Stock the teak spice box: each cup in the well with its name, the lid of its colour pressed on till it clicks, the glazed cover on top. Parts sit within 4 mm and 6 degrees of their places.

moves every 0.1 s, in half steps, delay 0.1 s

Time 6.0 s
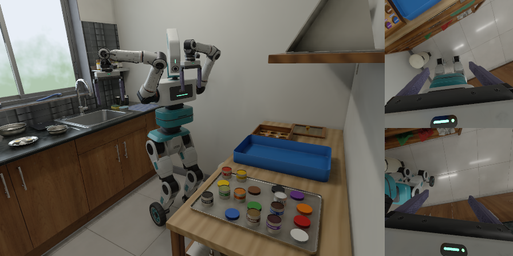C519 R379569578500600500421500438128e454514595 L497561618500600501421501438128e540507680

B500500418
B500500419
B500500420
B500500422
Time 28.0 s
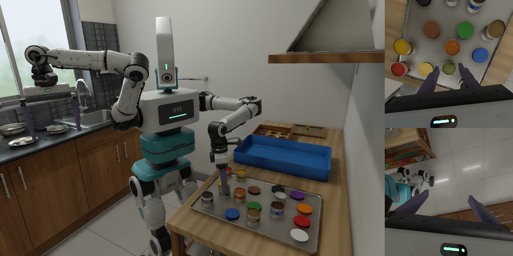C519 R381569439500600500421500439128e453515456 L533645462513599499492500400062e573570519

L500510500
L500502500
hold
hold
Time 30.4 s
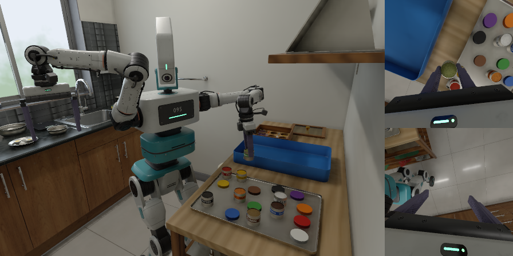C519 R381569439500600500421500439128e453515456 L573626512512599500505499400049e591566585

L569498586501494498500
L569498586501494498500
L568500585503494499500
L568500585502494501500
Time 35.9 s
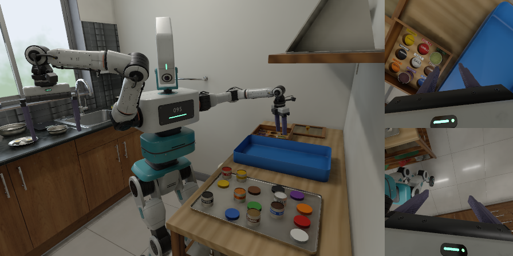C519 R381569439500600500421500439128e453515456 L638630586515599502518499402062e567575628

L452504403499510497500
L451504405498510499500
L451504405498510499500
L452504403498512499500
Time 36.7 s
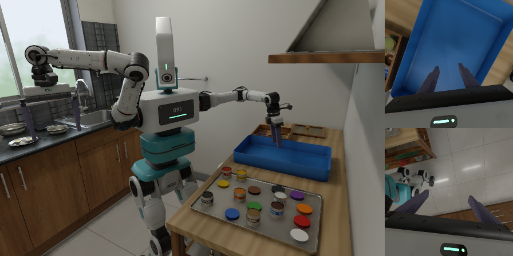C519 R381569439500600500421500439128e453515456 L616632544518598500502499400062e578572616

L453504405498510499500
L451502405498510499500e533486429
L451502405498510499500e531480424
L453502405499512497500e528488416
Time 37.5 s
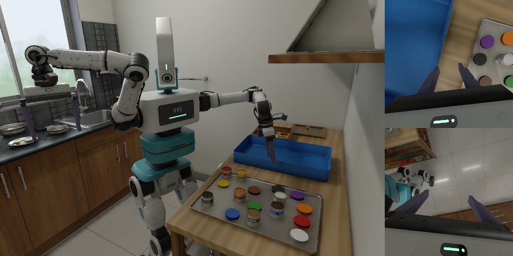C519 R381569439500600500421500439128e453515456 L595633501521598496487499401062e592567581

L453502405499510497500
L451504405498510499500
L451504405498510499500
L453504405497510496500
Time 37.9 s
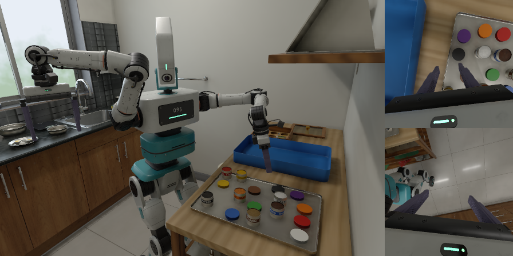C519 R381569439500600500421500439128e453515456 L584634480522597495479499402062e591566559

L453504405497512496500
L453504405499512497500e464496411
L453504405499510497500e458494414
L451504405499510497500
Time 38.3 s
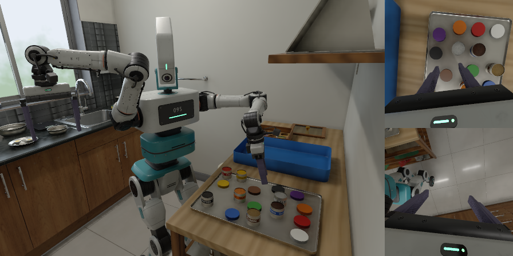C519 R381569439500600500421500439128e453515456 L574635459524597493471500404062e585566537

L451504405498510499500
L453504405496510498500
L453504405497512496500
L454504408497512496500
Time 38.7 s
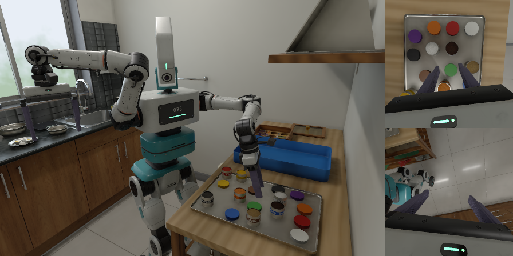C519 R381569439500600500421500439128e453515456 L562636435524596490463500407062e567567514

L460502418497508496500
L469502436499506497500
L485502463
L497500487498502499500
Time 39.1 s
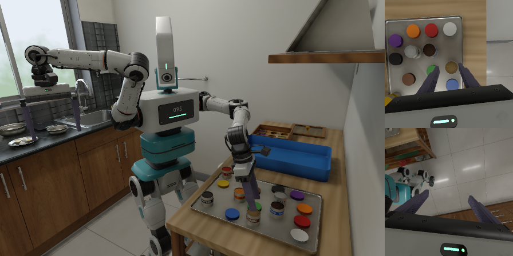C519 R381569439500600500421500439128e453515456 L554637422525596490459501409062e554569504

hold
hold
L501524498
L501548498
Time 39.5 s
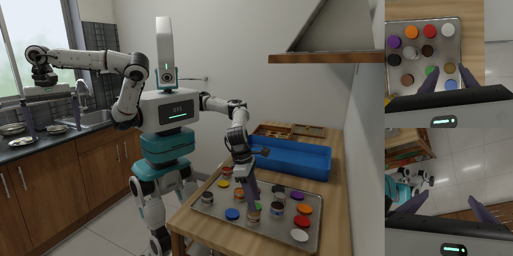C519 R381569439500600500421500439128e453515456 L555637421525596488458500409062e552569503

L501556498
L501546498498500499483
L500528500
L500510500
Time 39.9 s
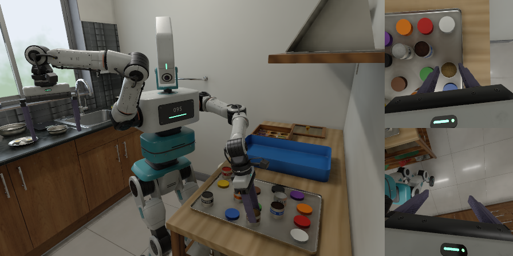C519 R381569439500600500421500439128e453515456 L555648421526596488458500409062e551574502

L500502500
hold
hold
L500502500501500503494
hold
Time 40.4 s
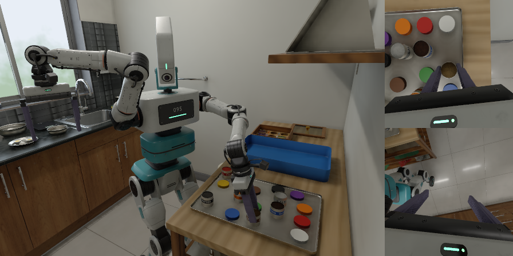C519 R381569439500600500421500439128e453515456 L555648421526596488458500409049e551575502

L500502500500500500500
hold
hold
L500468500
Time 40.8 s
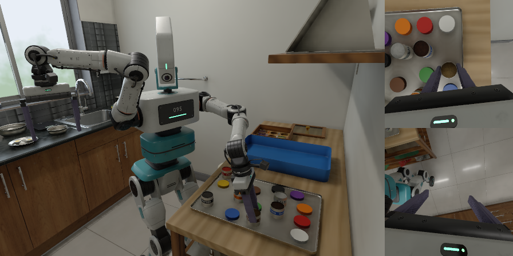C519 R381569439500600500421500439128e453515456 L555648421526596488458500409049e551575502

L501434503
L504408511500496500500
L508406524500492500500
L522430555500490500500
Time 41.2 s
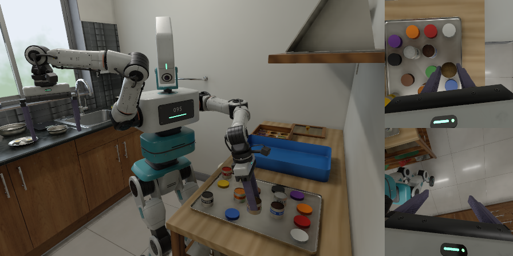C519 R381569439500600500421500439128e453515456 L555633423526596488460500408049e553568503

L534464586502490501500
L541488598502488501500
L542498601502488501500
L540502604502488501500
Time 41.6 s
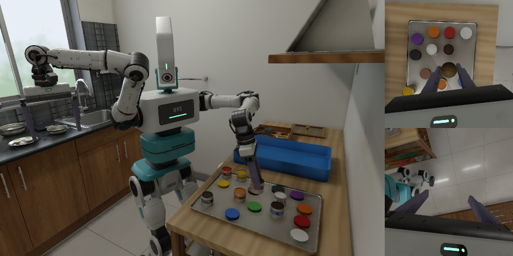C519 R381569439500600500421500439128e453515456 L563626441527596490468499405049e569561516

L540502604502488501500
L541502603502488501500
L541502603502486501500
L541502603502486501500
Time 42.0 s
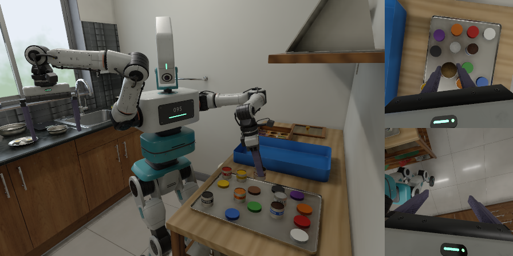C519 R381569439500600500421500439128e453515456 L572626464527596492476499403049e583561535

L541502603503488499500
L543500604503488499500
L541500603502488501500
L541502603502488501500
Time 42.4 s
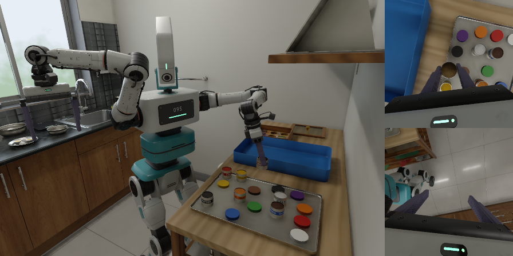C519 R381569439500600500421500439128e453515456 L582626489528596495486499401049e591562562

L542502601502488501500
L542500601502488501500
L541500603502488501500
L539500602503488499500
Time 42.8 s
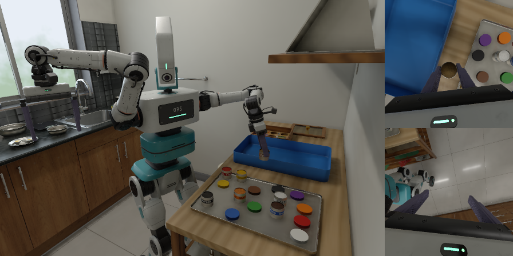C519 R381569439500600500421500439128e453515456 L591626512528596498495499400049e591566586

L540500600503488499500
L542500601500488500500
L541500603500488500500
L539500602503488499500
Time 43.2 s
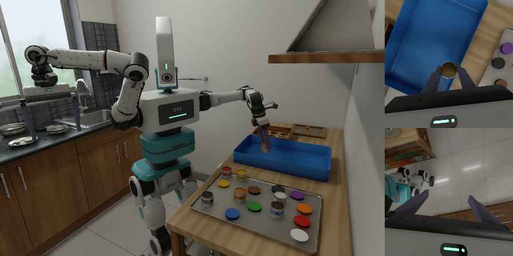C519 R381569439500600500421500439128e453515456 L599626532528596500503499400049e585569604

L539500602503488499500
L540500600500488500500e440524573
L542498601500488500500e441526565
L541498603503488499500e441528556
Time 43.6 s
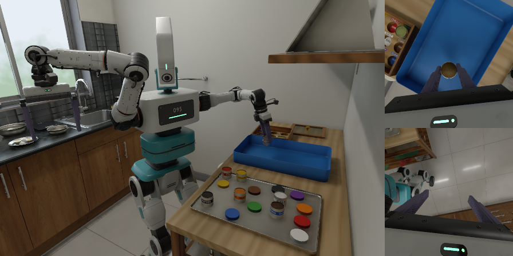C519 R381569439500600500421500439128e453515456 L607626554527596502512499401049e573573623

L541500603503488499500
L540500600500488500500
L540500600501488498500
L540500600501488498500
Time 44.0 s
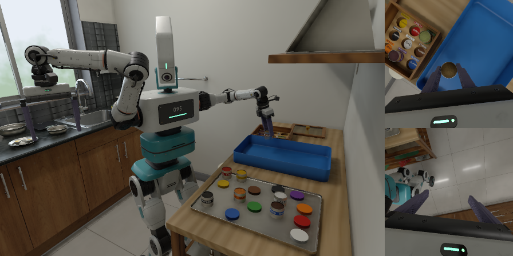C519 R381569439500600500421500439128e453514456 L616626577527596505521499402049e560579634

L541502603503488499500e463514522
L541506603503488499500e470514516
L539512597500488500500e473508514
L534514584500490500500e482502509
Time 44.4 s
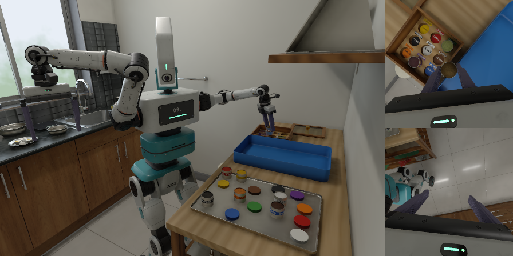C519 R381569439500600500421500439128e453515456 L626628602526596508531499405049e550582640

L527514567501492498500e488502505
L515508538
L504502511
hold
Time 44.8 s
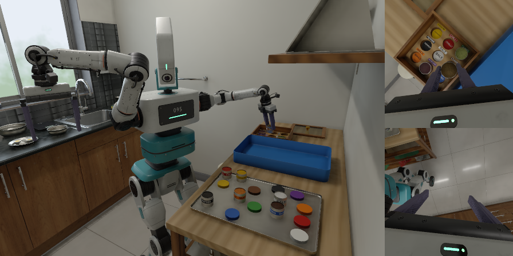C519 R381569439500600500421500439128e453515456 L630630612526596509534499406049e548582641

hold
hold
hold
L503528499
L505556498
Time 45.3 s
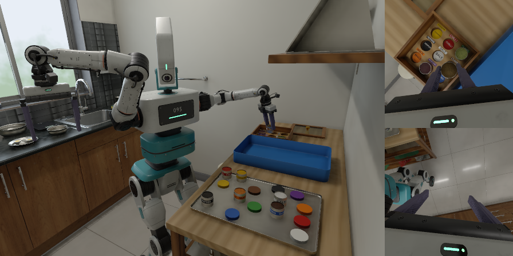C519 R381569439500600500421500439128e453515456 L630630611527596509534499406049e548582640

L504564500
L502556501500498500500e498510499
L500544500
L498534499500500500510
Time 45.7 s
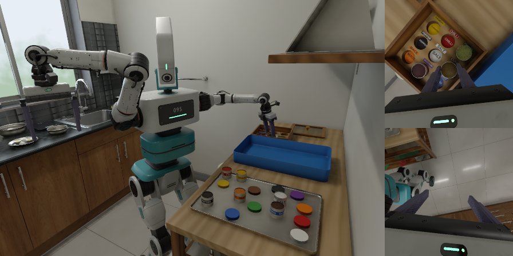C519 R381569439500600500421500439128e453515456 L631645611526596509535500406049e547583641

L498520499500500500507
L500508500
hold
hold
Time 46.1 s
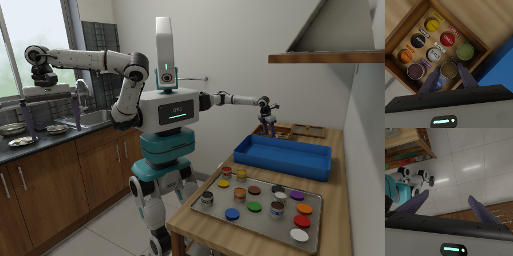C519 R381569439500600500421500439128e453515456 L631648611526596509535500406057e547583641

hold
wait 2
L500464500
L497430496500502500500e503496499
L487420476500504500500e505498498
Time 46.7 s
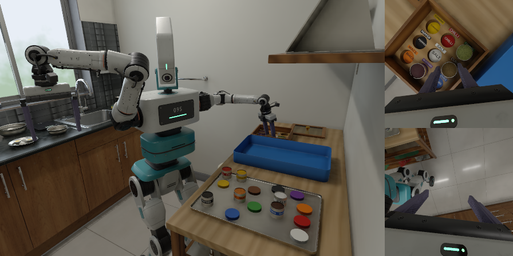C519 R381569439500600500421500439128e453515456 L631642611526596509535500406056e547582641

L477428455501506498506e512498495
L466458430501506498500
L457488407500504500500
L454502399500506500500e527496486
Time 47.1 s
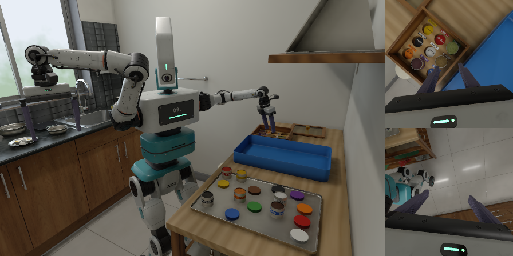C519 R381569439500600500421500439128e453515456 L625630599528596508531499405062e548582640

L454506399500506500500e533496483
L452504398500506500500e544492475
L451504400500506500500
L451504400497506501500
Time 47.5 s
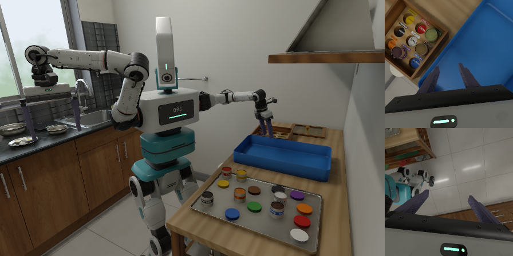C519 R381569439500600500421500439128e453515456 L614631576529595508527500404062e556580636

L449504401499506502500
L446504402500506500500
L445504404498506499500
L441502406498506499500
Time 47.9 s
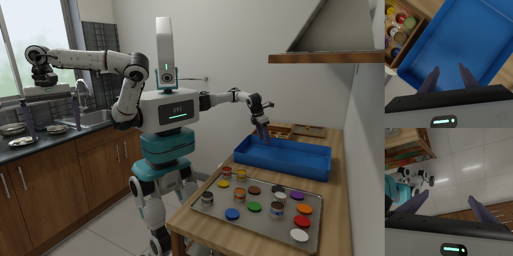C519 R381569439500600500421500439128e453515456 L601632552530595507522500402062e573574622

L441502408500506500500
L439504407499506502500
L436504408497506501500e550472395
L435502410498506499500
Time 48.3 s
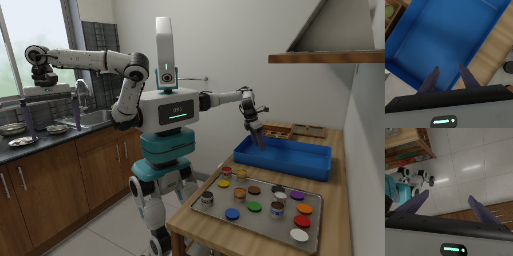C519 R381569439500600500421500439128e453515456 L587632531531595505518500402062e587568600

L434502412500506500500
L432508413500506500500
L432510413498506499500
L431512414497506501500e496486373
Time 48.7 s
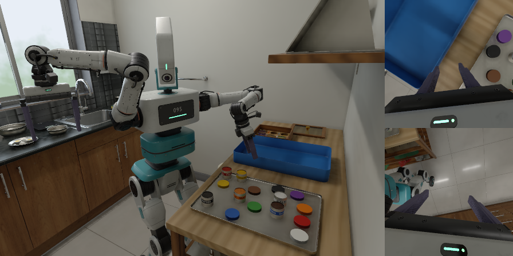C519 R381569439500600500421500439128e453515456 L574633514532594505514500401062e592565579

L432512415499506502500e488490380
L441510424500506500500
L452510439498506499500
L475506465
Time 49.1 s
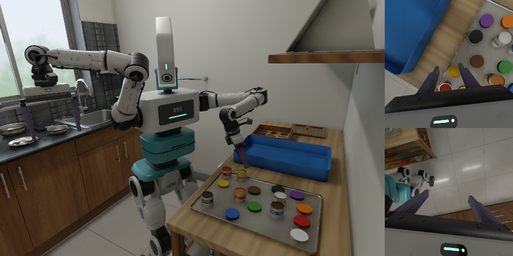C519 R381569438500600500421500439128e453515456 L559636496533594504510500400062e588564547

L492502489
L500500500
hold
L500504500
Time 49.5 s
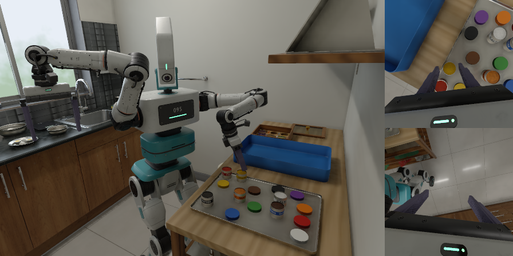C519 R381569439500600500421500439128e453515456 L558636494533594503509500400062e588564546

L503524499
L503546499
L502554501
L500548500500500500483
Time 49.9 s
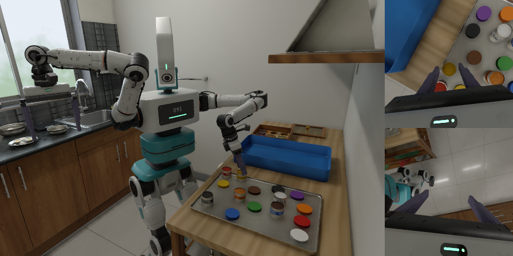C519 R381569439500600500421500439128e453515456 L559643494533594503509500400062e588566546

L500528500
L500510500
hold
hold
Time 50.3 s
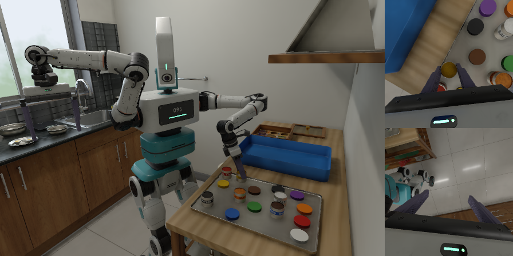C519 R381569439500600500421500439128e453515456 L559648494533594503509500400049e588570545

hold
L500500500500500500494
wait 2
L500468500
L502434501
L505412507500498500500
L513408520500496500500
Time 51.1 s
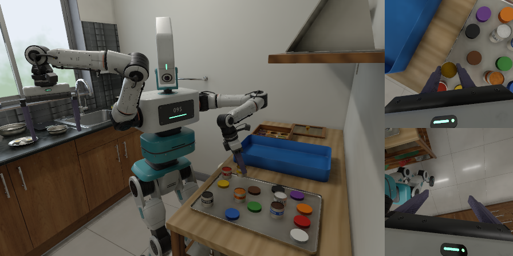C519 R381569439500600500421500439128e453515456 L559636495533594503510499400049e588564547

L532432545500494500500
L551462568502494501500e518486594
L563484580502494501500e515500610
L565496586501494498500e507508617
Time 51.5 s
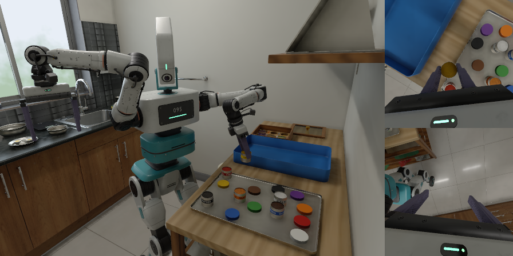C519 R381569439500600500421500439128e453515456 L569626508532595504514499401049e591561566

L565500586501494498500
L564500583501494498500
L563500585503494499500
L565500586503494499500
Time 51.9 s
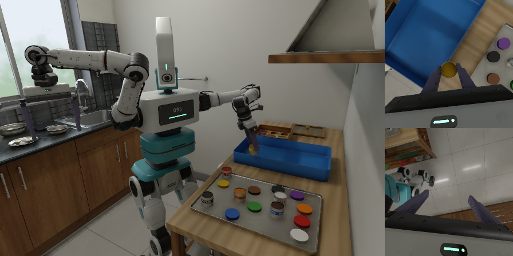C519 R381569439500600500421500439128e453515456 L583626527532595505518500402049e589565593

L565498586500492500500
L563498585501492498500
L563500585501494498500
L564500583501494498500
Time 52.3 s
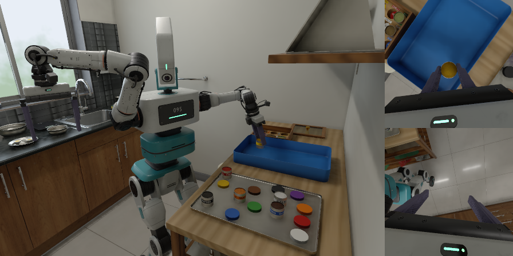C519 R381569439500600500421500439128e453515456 L596626543532595507522499402049e581570611

L566498584501494498500
L565498586501494498500e447526552
L563500585501494498500
L564500583501494498500
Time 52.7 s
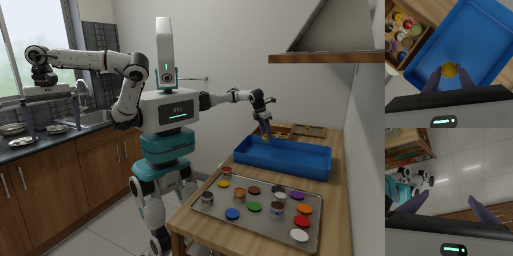C519 R381569439500600500421500439128e453515456 L610626562532595508527499404049e569576626

L563500585502494501500
L563498585500494500500e469512523
L564498583501494498500e476512517
L564500583501494498500e483506512
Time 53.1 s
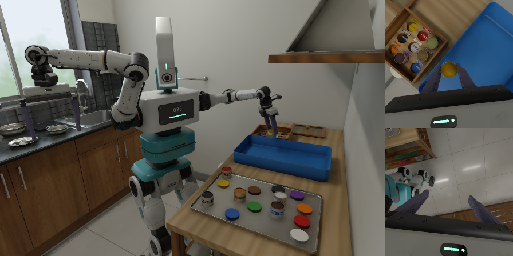C519 R381569439500600500421500439128e453515456 L624626581530595509531499405049e560579633

L566500584501494498500e490504506
L566502584501494498500e497504501
L563504585501494498500
L564506583501494498500
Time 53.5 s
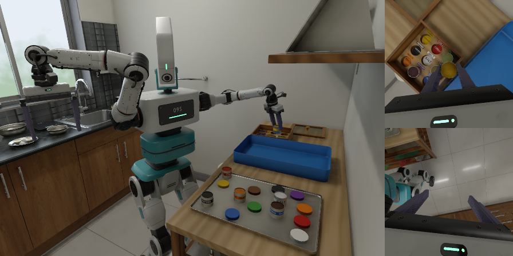C519 R381569439500600500421500439128e453515456 L638626600530595510535499406049e558580635

L564506583503494499500
L565506581504494497500e521496486
L565506581502494496500e528498480
L563506580501494498500e535488475
